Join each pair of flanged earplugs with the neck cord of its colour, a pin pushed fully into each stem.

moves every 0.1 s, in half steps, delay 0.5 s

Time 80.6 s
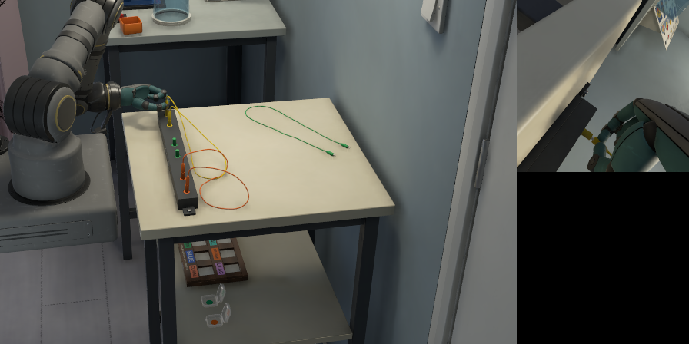C532 R457730690594515469532491594000t514532590i516545592m506537553e428655646

R501516498
hold
hold
hold
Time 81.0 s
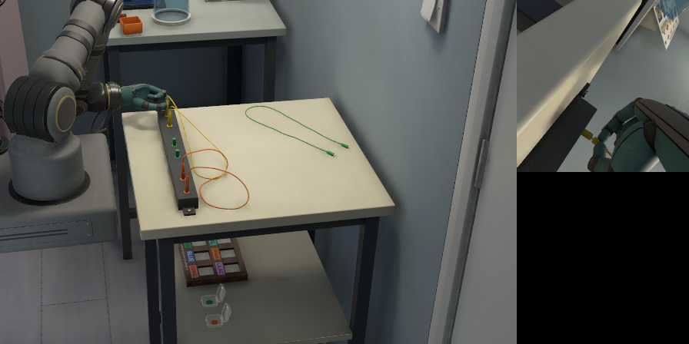C532 R457730690594515469532491594000t514532590i516545592m506537553e428655646

R502508497
R502506497
R502500497
R501494498
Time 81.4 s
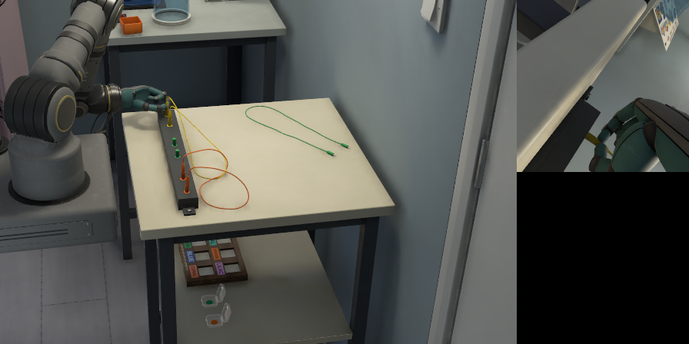C532 R457731690594516470532491594000t513532590i516545592m506537553e428656646

R501492498
Rt507522485i506479480
R502500497
R501504498
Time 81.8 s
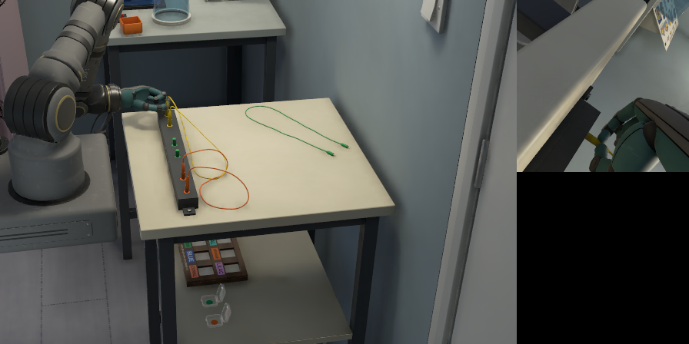C532 R457731690594516470531491594000t512532590i516545592m506537553e428656646

R503506500
hold
hold
Rt505518489i505482485
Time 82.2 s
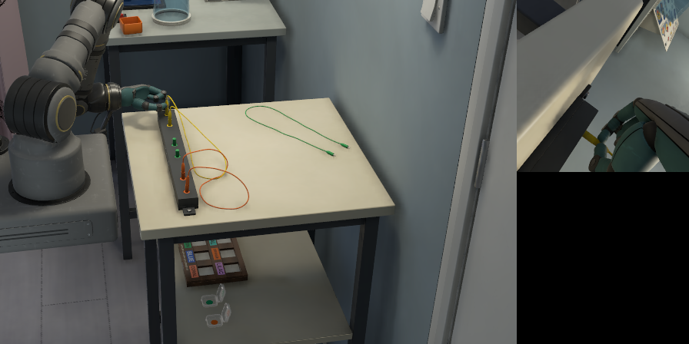C532 R457730690594516470531492595000t513532590i516545592m506537553e428655646

Rt502507496i502492495
R501500498t500499500i500501500
Rt500499500
Rt501498500i500502500
R502500497t501498500i500502500
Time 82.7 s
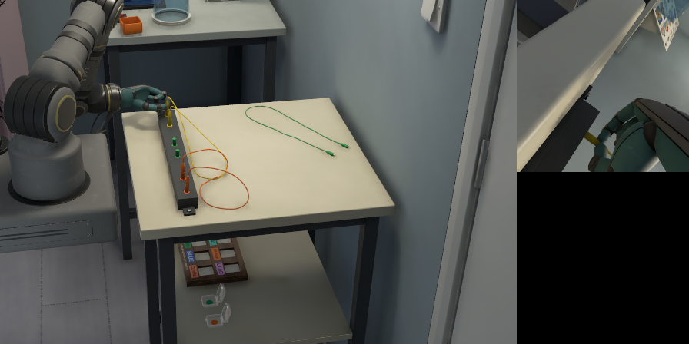C532 R457731690594516470531491595000t513532590i516545592m506537553e428655646

Rt500495500i499506500m500500501
Rt500493501i499509500m500499505
Rt500495500m500499507
Rt501497500m499499507
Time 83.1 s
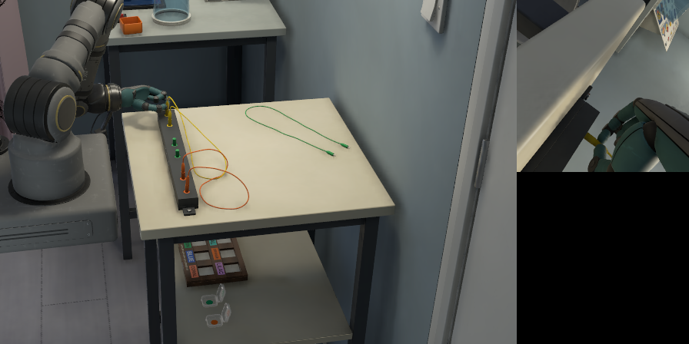C532 R457731690594516470531492595000t513530590i516546592m506537553e428655646

Rm499500505
Ri500500499
hold
hold
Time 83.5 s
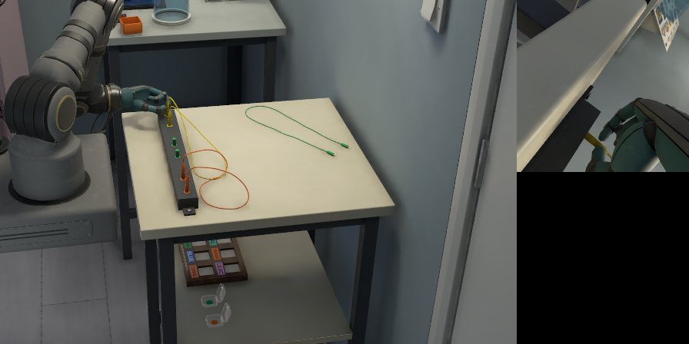C532 R457731690594516470531492595007t513525591i515553592m506537555e428655646

Rm500500501
hold
hold
Re490498503
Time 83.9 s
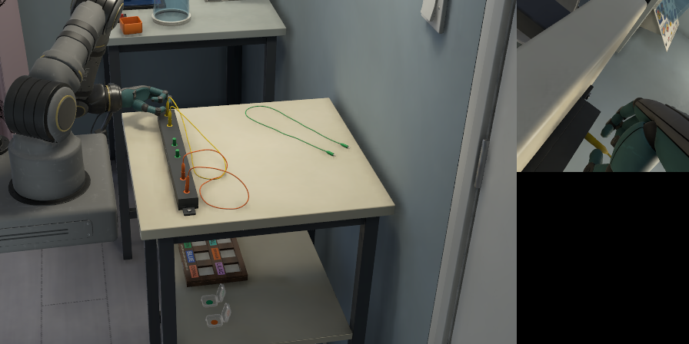C532 R457731690594516470531492595010t514523590i515555591m505536562e428655646

Re465490506
Re440482507
Re422480507
Re419484504
Re416488502
R497494500e427492500
R488490503e442492497
R481474506e464484491
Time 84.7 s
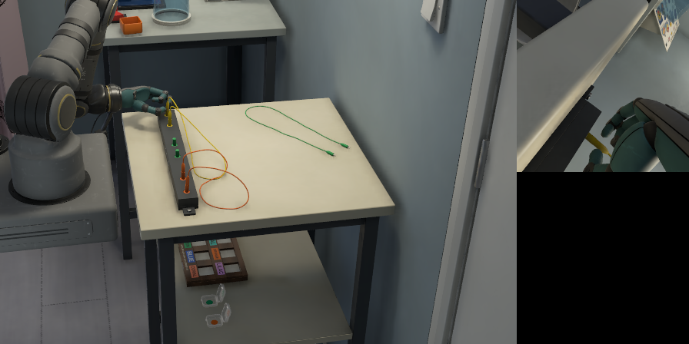C532 R457731690594516470531492595010t514523590i515555591m505536562e424654647

R477456508
R488436503503500502500
R505422496505502506500
R538430486508504516500
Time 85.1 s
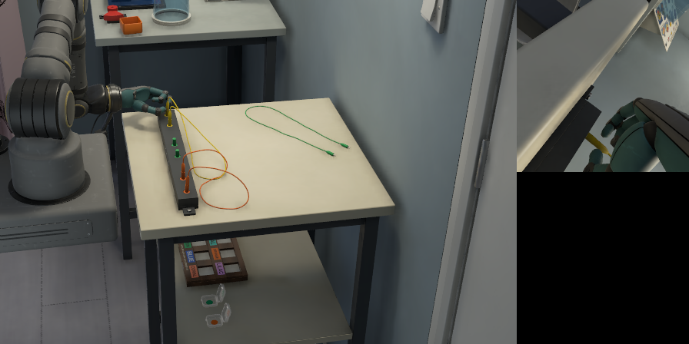C532 R457731690594516470531492595010t514523590i515555591m505536562e410651647

R572450474514508525500
R605478464520510537500
R624498455525512544500
R633508453527512548500
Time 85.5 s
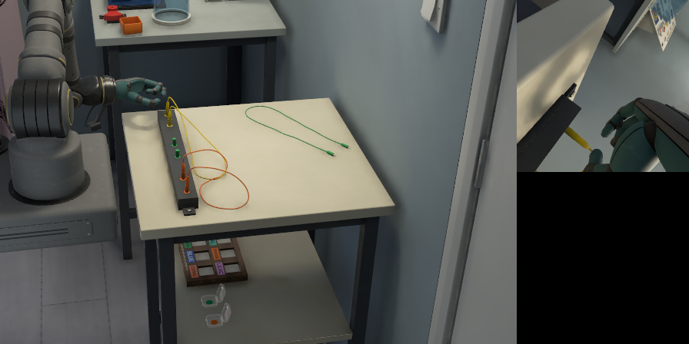C532 R454724691594517470531491595010t514523590i515555591m505536562e406644643

R637514451527512548500
R637516451527512548500
R638518449526512549500
R639518452527512550500
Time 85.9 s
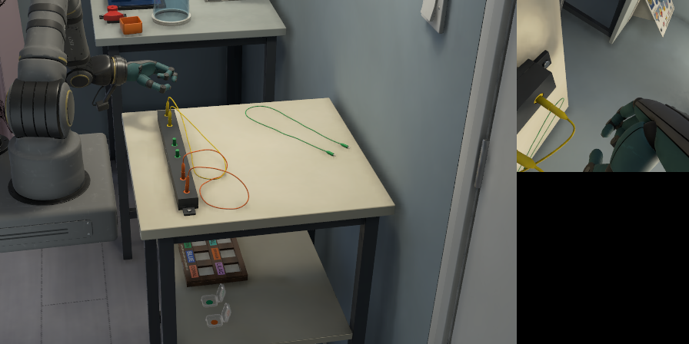C532 R465717687589533469537489592010t514523590i515555591m505536562e414634634

R639520452527512550500
R640520450528512549500
R638522449528512549500
R640522447528512549500
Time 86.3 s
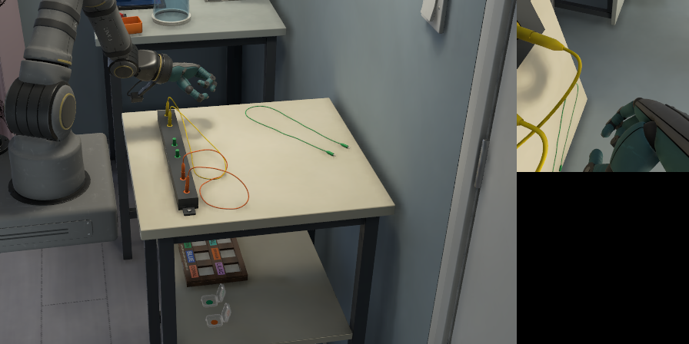C532 R485719681576557469546487588010t514523590i515555591m505536562e422630628

R640522447527512550500
R639522452528512549500
R638522453528512549500
R624520458526510542500
